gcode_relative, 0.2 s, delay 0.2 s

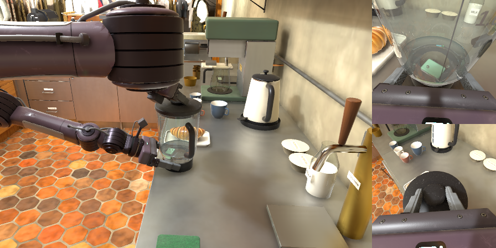R 631 -108 236, 79 14 -60, 17 -99 0, 49. L 624 -101 24, 77 -51 -38, -56 -83 0, 100. Camera 110 -706 513, 62 67 -41, 74 -68 2

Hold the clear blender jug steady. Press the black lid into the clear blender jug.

T1 G91 G1 X-0.2 Y-0.3 Z-5.6 A0.0 B0.0 C0.0 S39.5
T2 G91 G1 X0.0 Y0.0 Z0.0 A0.0 B0.0 C0.0 S90.4
